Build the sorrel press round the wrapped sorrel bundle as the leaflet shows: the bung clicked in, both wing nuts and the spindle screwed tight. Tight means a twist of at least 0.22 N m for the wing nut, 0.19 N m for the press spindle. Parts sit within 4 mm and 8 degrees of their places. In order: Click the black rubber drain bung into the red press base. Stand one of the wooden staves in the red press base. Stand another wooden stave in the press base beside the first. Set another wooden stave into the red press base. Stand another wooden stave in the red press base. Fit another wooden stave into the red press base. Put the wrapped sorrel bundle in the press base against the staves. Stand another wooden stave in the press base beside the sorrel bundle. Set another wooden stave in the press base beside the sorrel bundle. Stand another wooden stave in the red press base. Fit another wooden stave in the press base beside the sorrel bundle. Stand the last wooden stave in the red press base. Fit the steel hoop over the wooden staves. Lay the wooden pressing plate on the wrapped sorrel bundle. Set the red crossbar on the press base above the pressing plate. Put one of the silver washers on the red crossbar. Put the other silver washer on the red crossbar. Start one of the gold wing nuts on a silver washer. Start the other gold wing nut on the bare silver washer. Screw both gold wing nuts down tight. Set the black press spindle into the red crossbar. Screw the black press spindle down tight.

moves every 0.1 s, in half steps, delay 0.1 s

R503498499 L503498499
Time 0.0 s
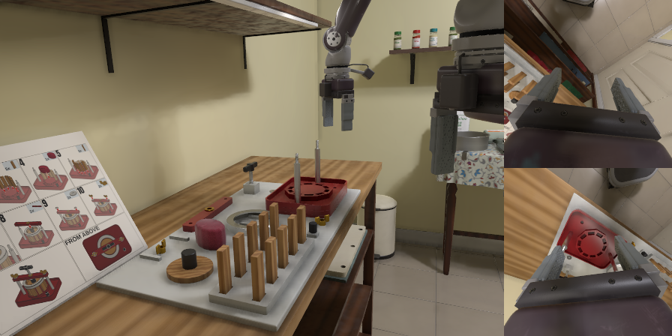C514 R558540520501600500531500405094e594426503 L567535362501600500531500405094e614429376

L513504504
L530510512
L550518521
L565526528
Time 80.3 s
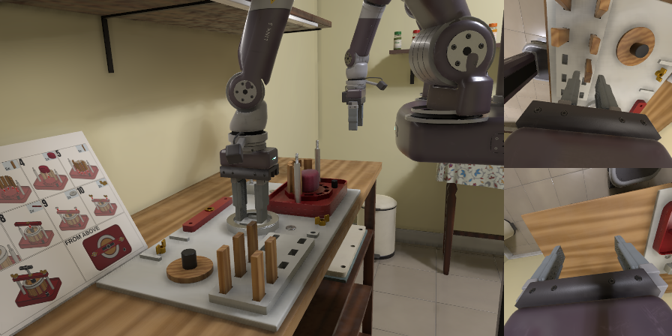C514 R587551589501600500460500408094e602437552 L499567420500600500408500539031e530446420

L501528498
L503518499
L503508499
hold
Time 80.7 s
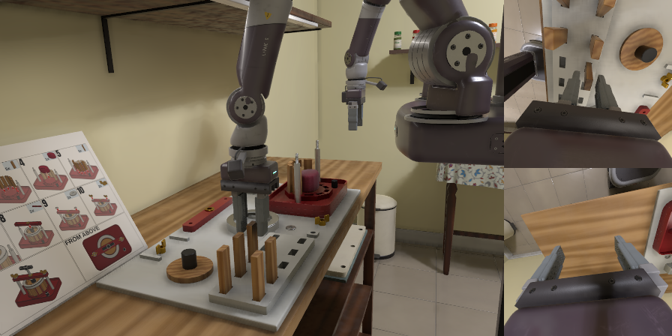C514 R587551589501600500460500408094e602437552 L499573420500600500408500539031e527451420

hold
L501498498500500500469
hold
hold
L503498499
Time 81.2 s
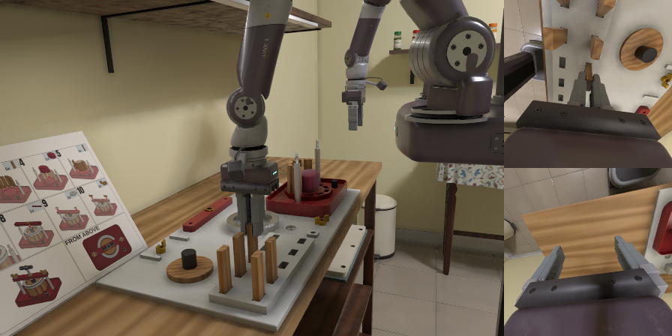C514 R587551589501600500460500408094e602437552 L499573420500600500408500539011e526451420

L503494499
L503478499
L504460501
L513460513500494500500
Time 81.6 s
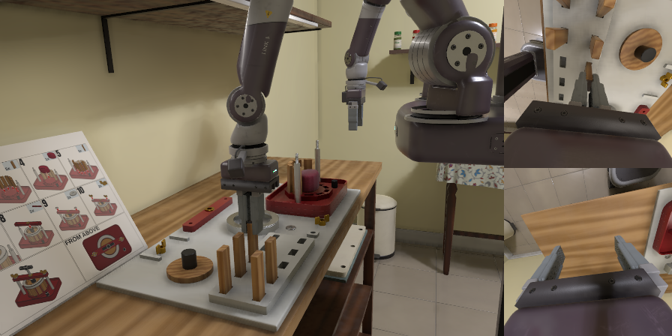C514 R587551589501600500460500408094e602437552 L499571420500600500408500539011e528450420

L520470530500488500500
L534474551500482500500
L546476570502476501500
L553478583503470499500
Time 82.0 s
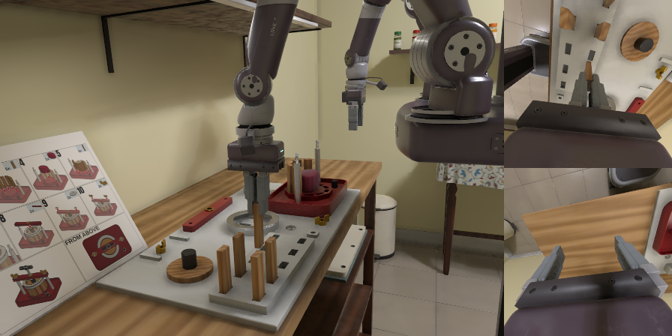C514 R587551588501600500460500408094e602437552 L503563426499600499405500531011e534443424

L557480588503468499500
L559480591503468499500
L557480590503468499500
L555480590503468497500
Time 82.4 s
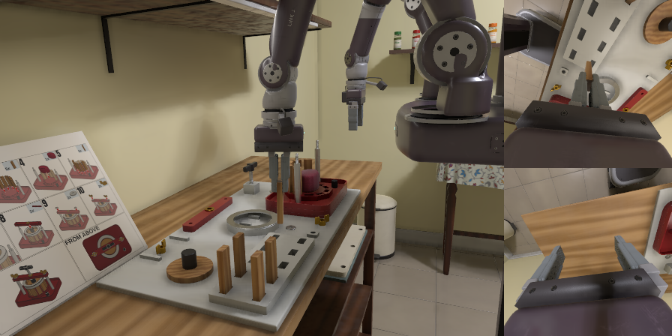C514 R587551589501600500460500408094e602437552 L516558447499600498400499505011e545437438

L554480591505468497500
L554480591503466497500
L554480591503466499500
L552480593503468499500
